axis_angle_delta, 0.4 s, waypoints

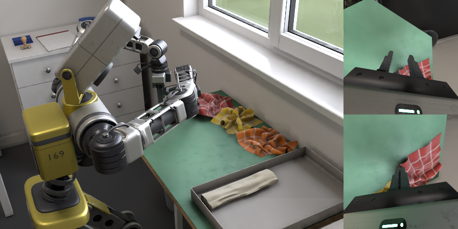R 519 198 55, 28 24 -93, 17 94 30, 2. L 409 257 111, 0 -1 -100, 51 86 0, 41. Base. Camera -151 -1078 875, 35 79 -50, 90 -44 -5

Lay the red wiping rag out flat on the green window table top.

right position: 0.0 0.0 0.0; rotation: -0.33 -0.68 0.65 0.5; gripper: 0.0
left position: 1.7 6.1 -0.7; rotation: 0.04 0.02 1.00 7.5
base: 0.0 0.0 0.0
